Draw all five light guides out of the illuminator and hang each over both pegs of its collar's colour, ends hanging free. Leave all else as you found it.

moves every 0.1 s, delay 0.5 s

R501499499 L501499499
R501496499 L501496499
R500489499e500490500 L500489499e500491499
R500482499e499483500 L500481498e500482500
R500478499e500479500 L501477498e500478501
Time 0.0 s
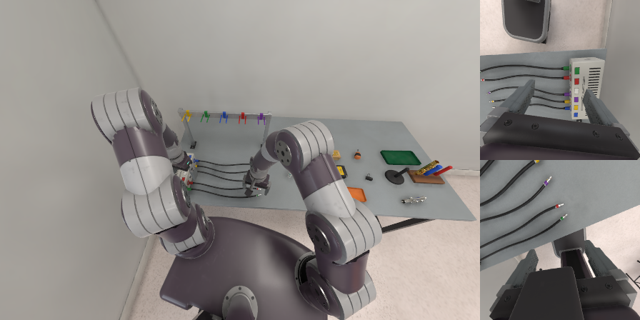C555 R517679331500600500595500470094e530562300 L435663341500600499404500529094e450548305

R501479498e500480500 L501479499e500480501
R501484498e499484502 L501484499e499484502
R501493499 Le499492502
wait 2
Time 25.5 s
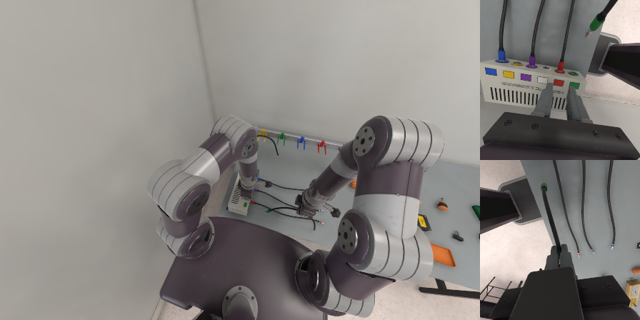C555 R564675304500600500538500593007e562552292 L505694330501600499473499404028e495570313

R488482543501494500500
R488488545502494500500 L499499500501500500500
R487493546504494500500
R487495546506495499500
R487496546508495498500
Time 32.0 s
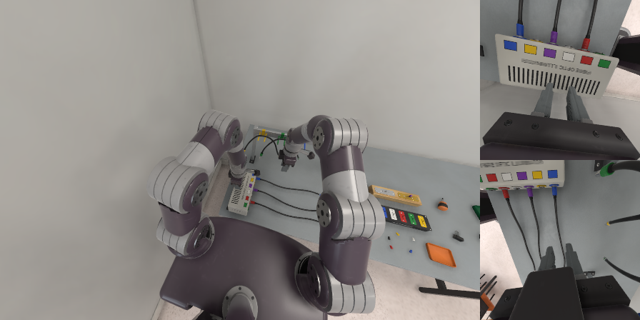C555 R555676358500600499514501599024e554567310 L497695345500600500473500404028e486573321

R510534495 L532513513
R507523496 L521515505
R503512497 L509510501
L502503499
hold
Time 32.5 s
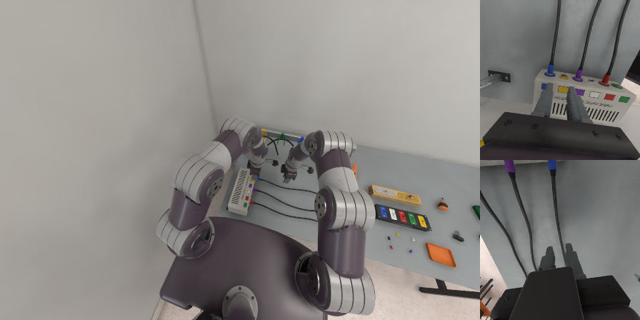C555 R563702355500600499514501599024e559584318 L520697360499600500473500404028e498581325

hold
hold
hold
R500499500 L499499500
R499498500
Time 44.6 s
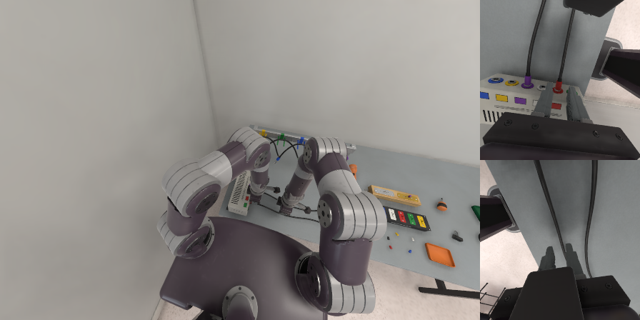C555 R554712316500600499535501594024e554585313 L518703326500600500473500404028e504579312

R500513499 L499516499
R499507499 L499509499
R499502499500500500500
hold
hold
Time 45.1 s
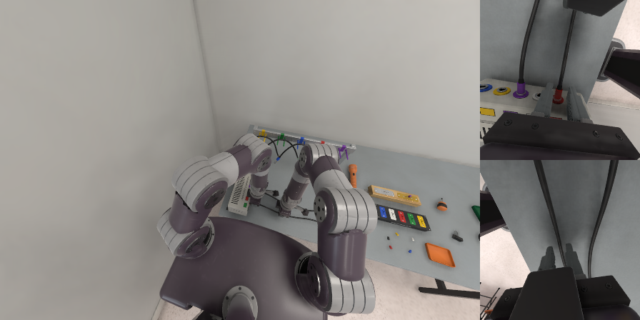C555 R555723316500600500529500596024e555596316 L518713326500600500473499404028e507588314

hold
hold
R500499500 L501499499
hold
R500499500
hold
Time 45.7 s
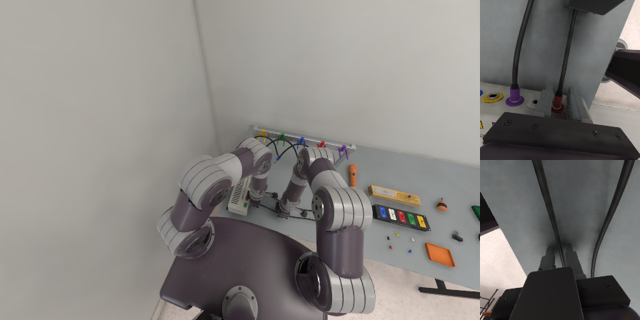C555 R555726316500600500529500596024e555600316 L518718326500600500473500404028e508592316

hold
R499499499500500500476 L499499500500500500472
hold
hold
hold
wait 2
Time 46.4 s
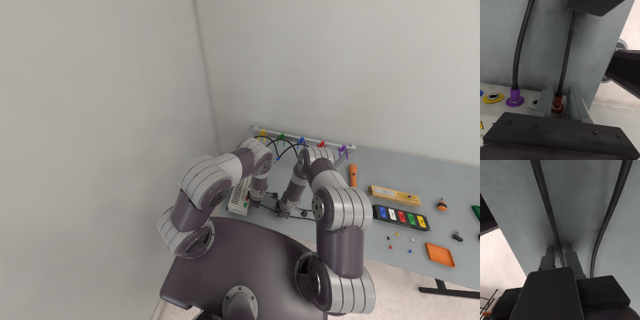C555 R555726316500600500529500596019e555600316 L518718326500600500473500404028e508592315

R501499499 L501500498
R508498497 L507500496
R515496495 L515500494
R519496494 L520500492
R519497493 L521501492
R517498494 L517508493
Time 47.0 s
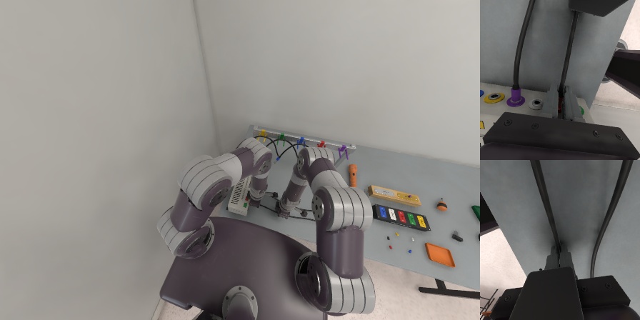C555 R555726316500600500529500596007e555600316 L518717326500600500473500404013e507592315

R513498496 L513515495
R509498498 L507520497
R505499498 L504519499
L502511500
R500499499
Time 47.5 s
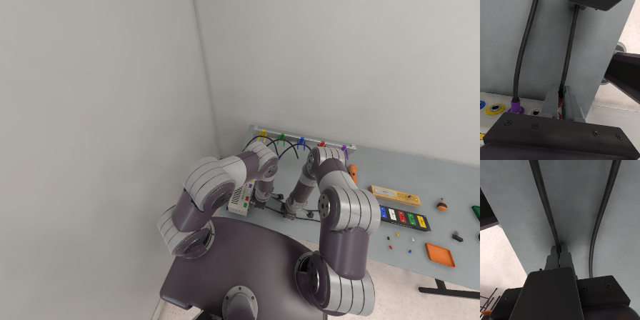C555 R562725314499600500529500596007e563599315 L525718324499600500473500404013e512593312

hold
L499499499
L499500499500499500515
hold
hold
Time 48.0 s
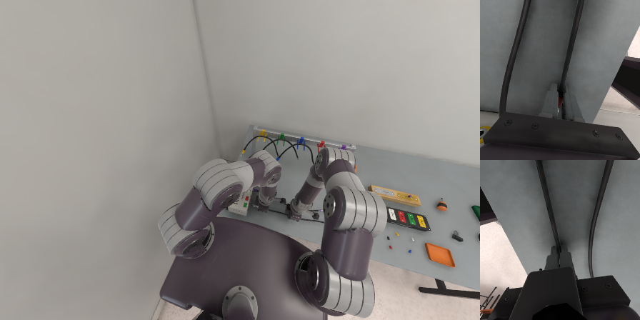C555 R567725313500600500529500596007e568599314 L529727323500600500473500404013e515602312

hold
R499497500 L499497499
R499486500 L499485499
R499474499 L500471500
R499461499 L500457500
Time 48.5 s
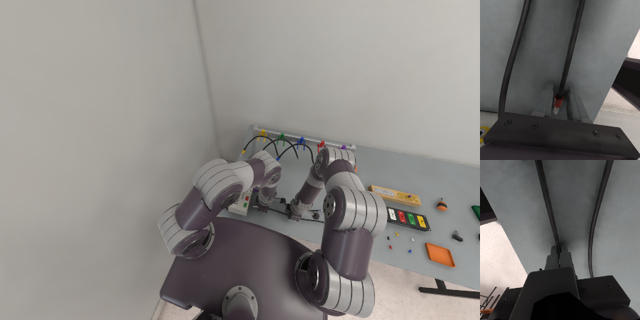C555 R567725313500600500529500596007e568599314 L529727323500600500474500403028e515602312

R499453500 L498449500
R499450500 L492448506
R500449500 L485453515
R500448501 L475468527
R500448501 L467484536
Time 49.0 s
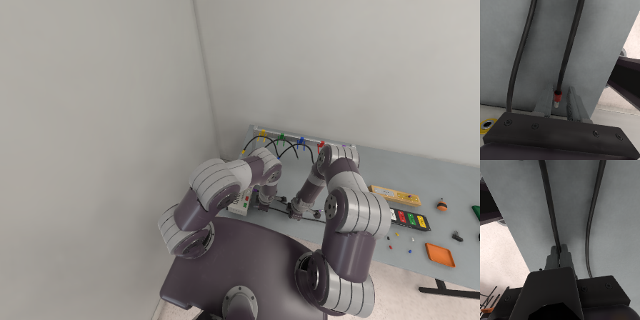C555 R567719313500600500529500596007e567593313 L529721323500600500474500403028e514596311

R500449502 L464494541
R502449504 L464499540
R506450509 L470502532
R509452514 L477502523
R514457520499499499500 L488500512
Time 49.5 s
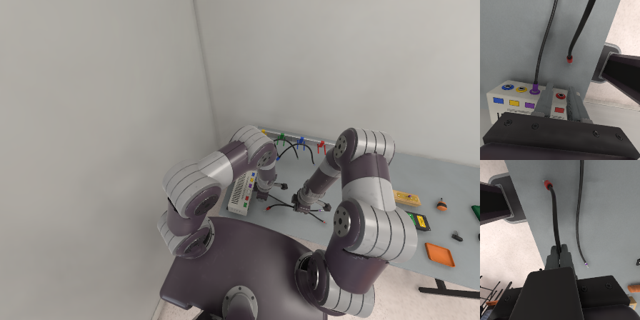C555 R568692313500600501529499596007e565567303 L523697330501600500474500403028e504575312

R518462527500497499500 L496500503
R522470533501496500500
R524477537502496499500
R526484540504496498500 L499499500
R527489541506495498500
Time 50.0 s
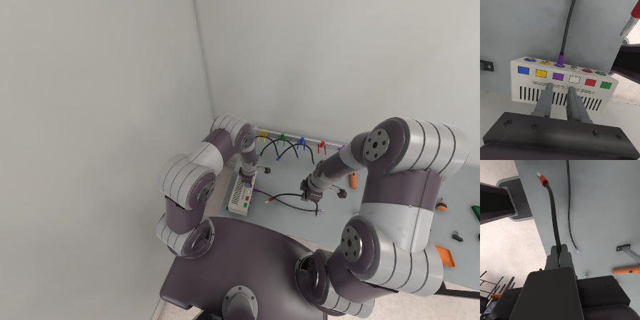C555 R570666317499600500529500596007e563547286 L507696348500600499474499403028e492576323

R527492541507495498500
R526494540508496497500
R521495533509497496500
R515496524509498497500
R507497512506499498500
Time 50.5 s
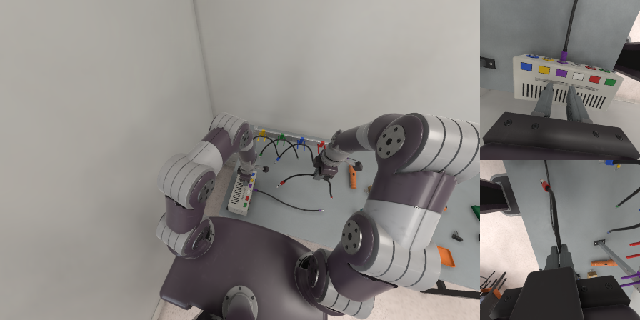C555 R581651335501600503523497597007e566546286 L506696349500600500474500403028e492576323

hold
hold
hold
hold
R500499500
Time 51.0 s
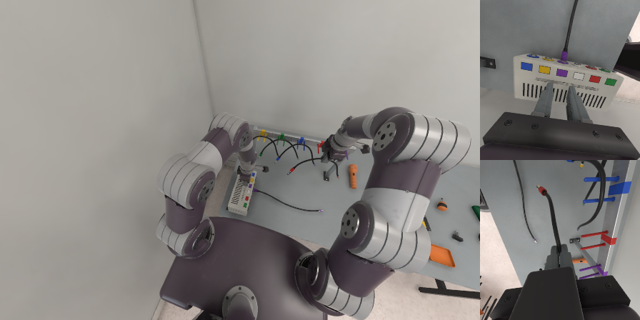C555 R593648353504599515516485598007e571551292 L506696349500600500474500403028e491576323

hold
hold
R500500505
R502501514
R505502522
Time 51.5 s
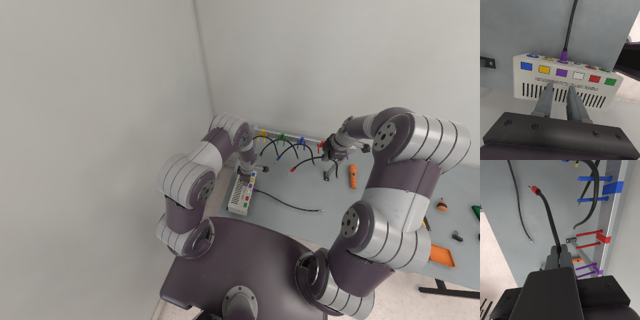C555 R594648355505598518515481597007e571551292 L506696349500600500474500403028e492576323

R507503526
R506503526
R505502523
R504503516
R502505510
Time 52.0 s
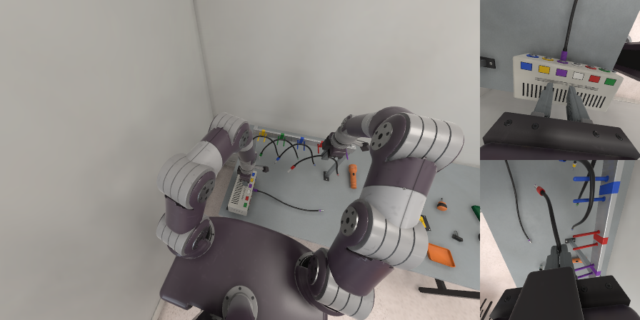C555 R595648358505598518515482597007e572553295 L506696349500600500474500403028e492576323

R501504504
hold
hold
R499499499
hold
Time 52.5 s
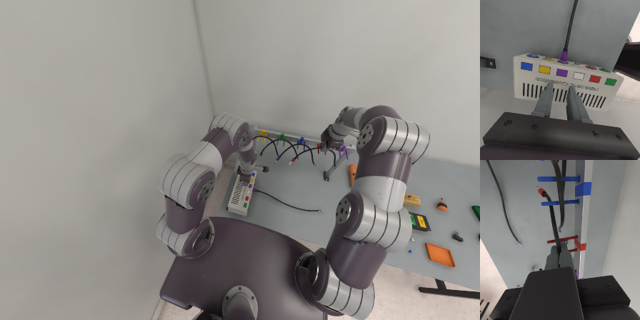C555 R598650370505598518515482597007e574562303 L506696349500600500474500403028e491576323

hold
R499499499500500500517
hold
hold
hold
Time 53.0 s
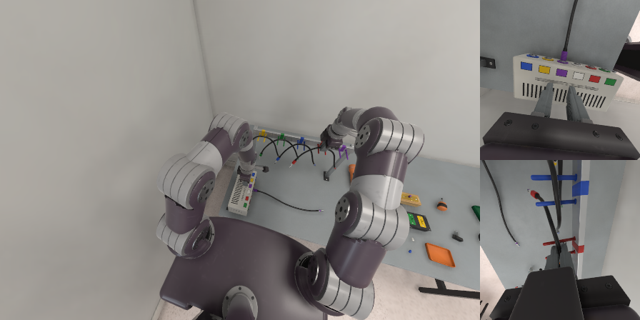C555 R599652373505598518515481597007e575564304 L506696349500600500474500403028e492576323

hold
R498494496
R498484493
R496479484498500501500
R492484471496500501500
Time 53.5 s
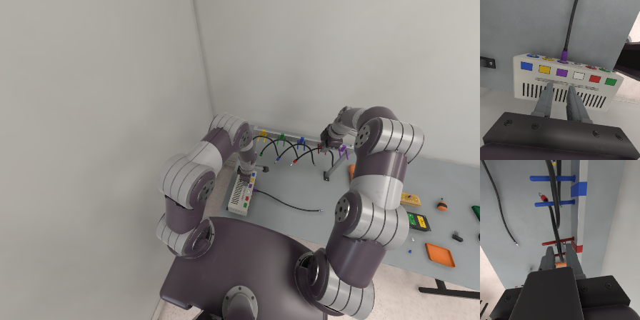C555 R599651373505598518515481597024e575564304 L506696349500600500474500403028e492576323

R488491461494500501500
R485499456492500502500
R482511459491501503500
R479523465491503503500
R478532474493504502500
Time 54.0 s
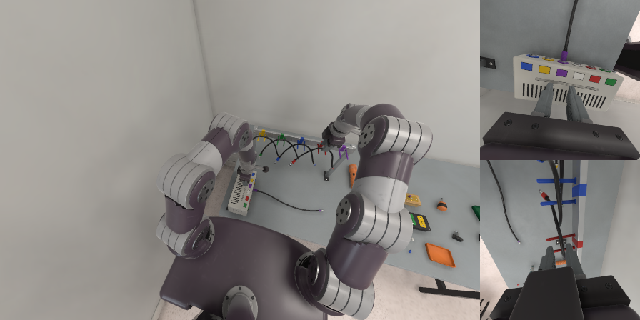C555 R598646369504598517515482597024e574560301 L506696349500600500474500403028e491576323

R478538481495505502500
R478540486498505501500
R478541488499505501500
R478541489500505500500
R479541489500505500500
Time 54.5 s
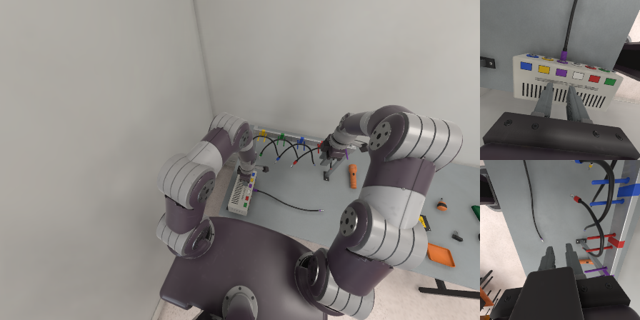C555 R590649350501600504517495598024e570552294 L506696349500600500474500403028e492576323

R479540489501504500500
R479541489501504500500
R478541489501505500500 L506500497
R478540489501505501500 L517501494
R479540489501504501500 L528504491
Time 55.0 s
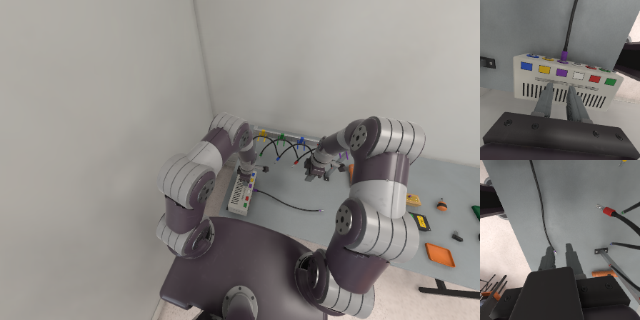C555 R578672342500600499527501596024e568560301 L506696349500600500474500403028e492576323

R480540489501504500500 L535508489
R483534491501504500500 L531513489
R487525494500503500500 L521515493
R492514496500502500500 L511511496
R496505498 L504505498
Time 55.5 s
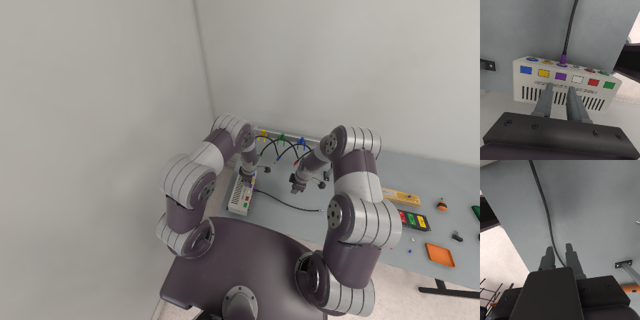C555 R567695336500600499535501594024e563574310 L510696348500600500474500403028e494576322

hold
hold
R500501499 L499501499
R500512500 L499510499
R499524500500501500500 L499520500
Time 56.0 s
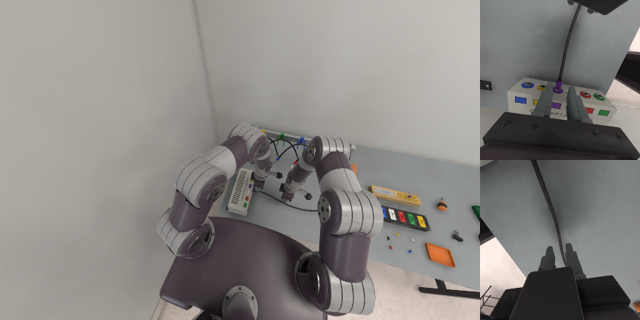C555 R559711333500600499541501591024e558587315 L523703344499600500474500403028e503583320

R499526500 L500524500500501500500
R499523500501501500500 L500523500
R500518499501501500500 L499519499
R500513498 L499515499
R499507499 L499509499
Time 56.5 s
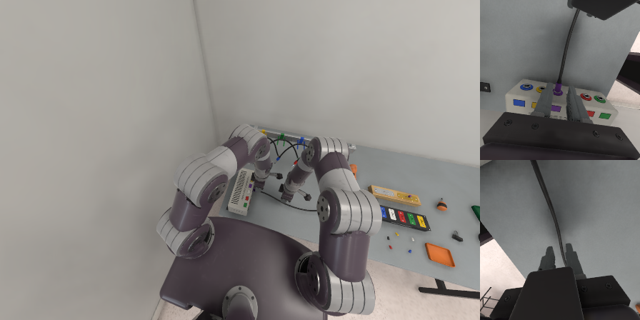C555 R559714333500600499541501591024e558590316 L523705345500600500474500403028e504585321

hold
L500499499
R500499499
R500499499500500500476 L500499499501500500472
hold
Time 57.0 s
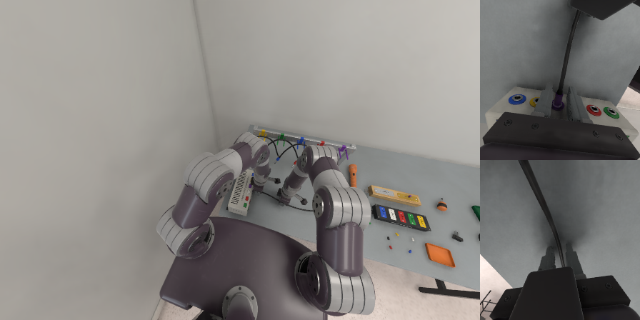C555 R559726333500600499543501590024e558601318 L523717344499600499473499404028e506595323

hold
hold
hold
hold
R501499499 L500499498
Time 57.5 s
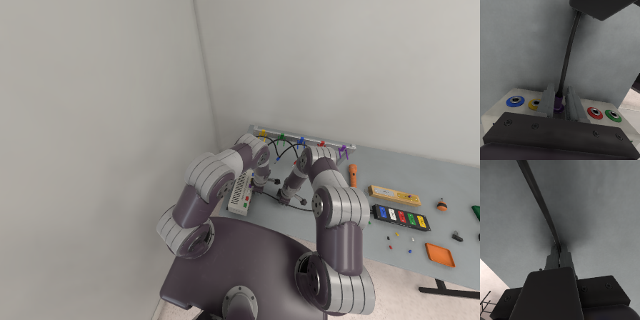C555 R559726333500600500543500590007e558602318 L523718345500600500473500404014e506596323

R507497497 L507499497
R514496495 L515499494
R519496493 L520499493500500499500
R520496493 L521500492
R517497494 L517508493
R513499495 L512516496
R509499497 L507520498
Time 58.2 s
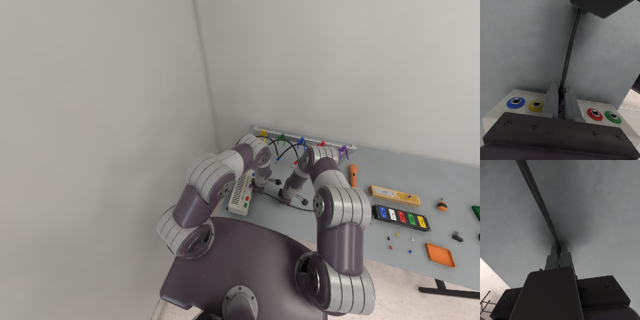C555 R561726332500600500543500590007e560601318 L524718344499600500473500404013e507596323

R505499498 L503519499
R502499499 L501511499
hold
L500499499500500500500
hold
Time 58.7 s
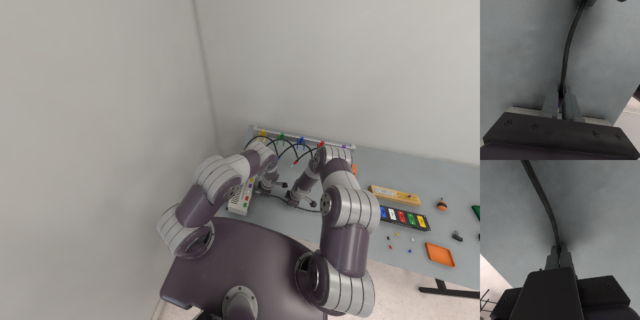C555 R570725330500600500543500590007e567600317 L533723342499600500473500404013e512601321

hold
L499499499500500500515
hold
hold
hold
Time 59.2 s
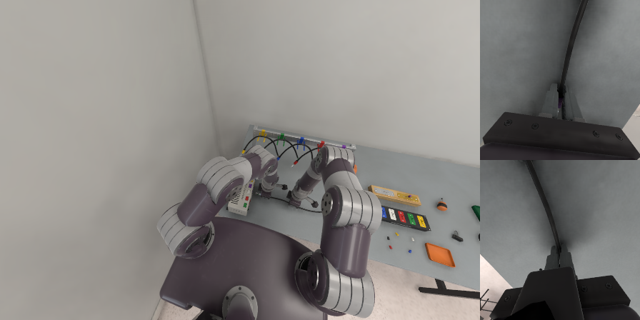C555 R572725329500600500543500590007e569600316 L534727342500600500473500404013e513606321

R499497499 L499497500
R499486499 L500487500
R499473500 L500475499
R500461500 L499462499
R500453499 L498453499
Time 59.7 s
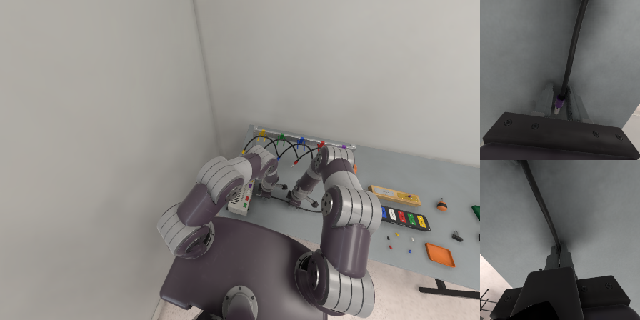C555 R572725329500600500543500590007e569600316 L534727341500600500473500404028e513606321

R499449500 L494450501
R499448500 L486453503
R500448500 L473465507
R500448501 L461477511
R501448502 L454489513
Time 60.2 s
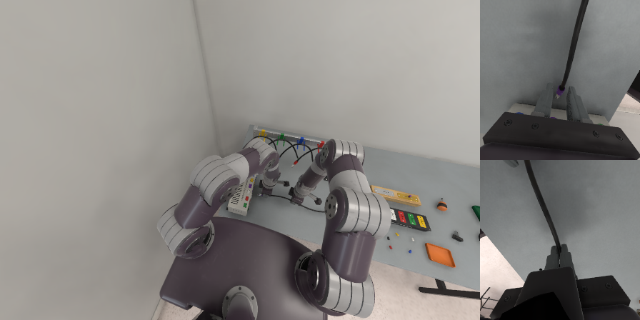C555 R571712329500600500543500590007e568590314 L534714341500600500473501404028e512597319

R504448503 L452498513
R510450504 L461502510
R516452506 L472502507
R524457509500497499500 L485501504
R531463513501494499500
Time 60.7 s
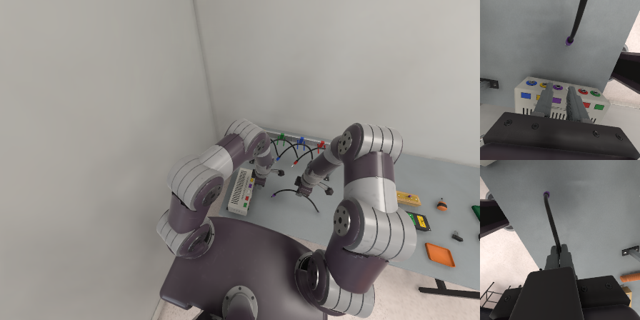C555 R572684329500600500543500590007e566566304 L521695345501600500473501404028e502578319

R538470515503491499500
R542477516505490498500
R544483518507490497500
R545488518508490496500 L499499499
R546492518508490495500
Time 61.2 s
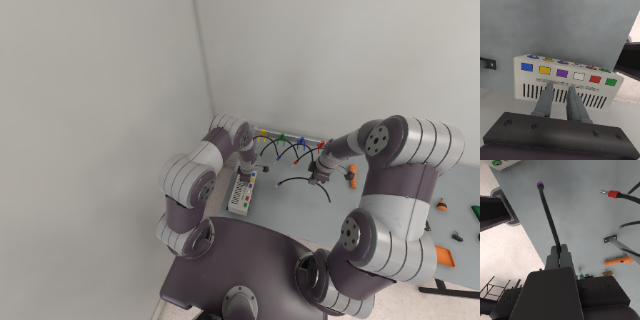C555 R580659333500600501540499592007e567550290 L506696349500600500473500404028e492576323

R545494518508491495500
R537495515508493496500
R527496510507495496500
R513498505505498497500
R503498501
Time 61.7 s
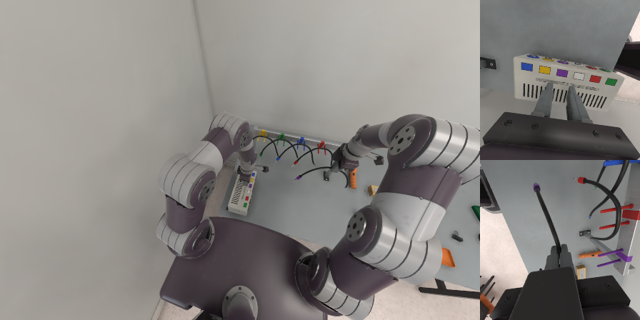C555 R603649343502599512522488597007e575550288 L506696349500600500473500404028e492576323

hold
hold
hold
hold
hold
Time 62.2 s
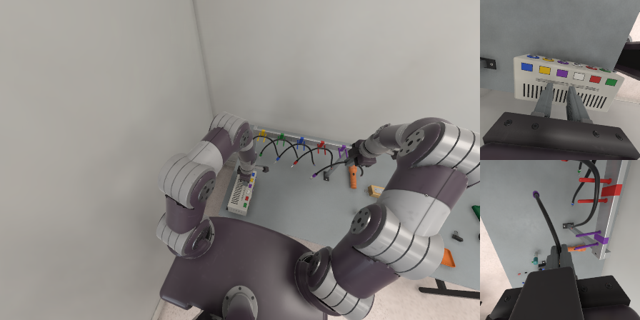C555 R618648349506597523511476597007e582553289 L506696349500600500473500404028e491576323

R498499499
hold
hold
hold
hold
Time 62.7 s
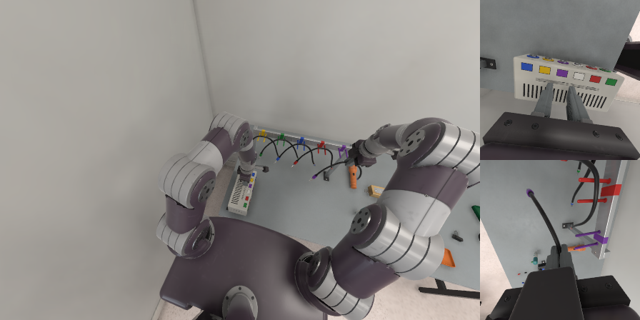C555 R618648349506597523511476596007e582553288 L506696349500600500473500404028e492576323

R501500509
R503501518
R504503524
R505502527
R505502525
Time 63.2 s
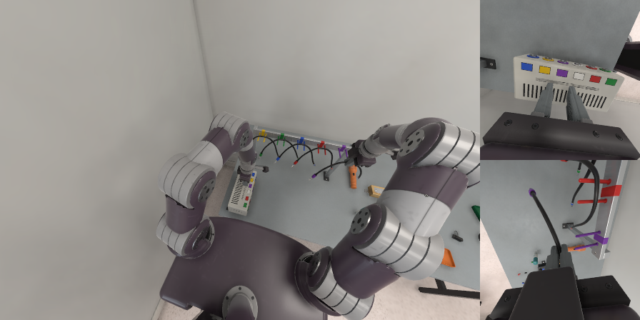C555 R618648349506597523511476596007e582553288 L506696349500600500473500404028e492576323

R505502521
R503504514
R501505508
R500503503
hold
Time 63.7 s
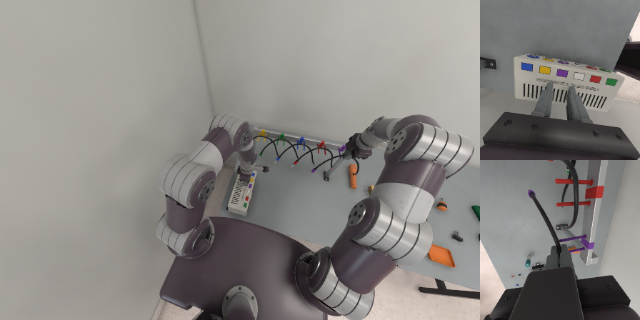C555 R620649360506597522511477597007e584560295 L506696349500600500473500404028e492576323

hold
hold
hold
R499499499500500500517
hold
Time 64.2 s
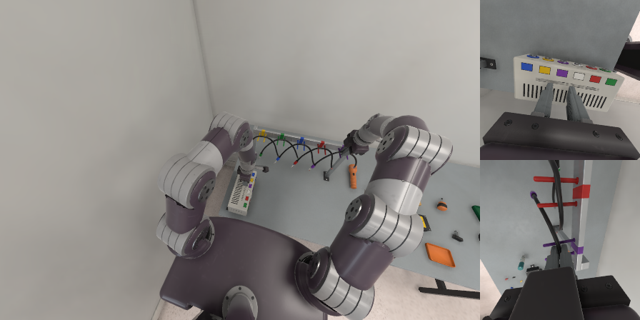C555 R622652366506597523511476596007e586566300 L506696349500600500473500404028e492576323

hold
hold
R500500497
R499492495499500500500
R497483491497500501500
